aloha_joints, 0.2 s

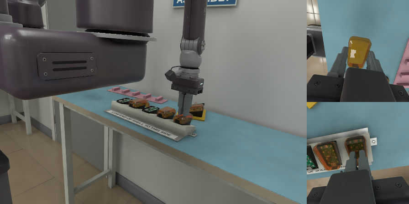R joints -6 46 17 107 0 10 7, 408 -148 75, 0 0 -100, 0 -100 0, 9. L joints 22 36 30 95 -1 17 65, 405 329 99, 1 1 -100, 100 -8 1, 44. Torso joints 787. Base. Camera -181 -448 302, 77 57 -30, 61 -79 8
[0.379, 0.634, 0.530, 1.664, -0.023, 0.300, 1.134, 0.47, -0.113, 0.808, 0.302, 1.864, -0.002, 0.169, 0.119, 0.09, 0.787, 0.000, 0.000, 0.000]

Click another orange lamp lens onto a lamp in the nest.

[0.282, 0.626, 0.535, 1.674, -0.011, 0.293, 0.940, 0.43, -0.113, 0.824, 0.307, 1.853, 0.008, 0.163, 0.109, 0.10, 0.786, 0.000, 0.000, 0.000]
